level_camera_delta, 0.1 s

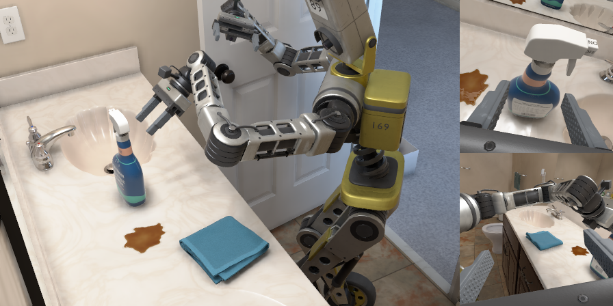R -6 759 1596, 6 7 -100, -93 -35 -8, 110. L -248 837 1287, -71 58 -39, -48 0 88, 64. Camera 1063, -2 59 81, 100 4 0

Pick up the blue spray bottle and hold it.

R500500500 L474521486501499499500
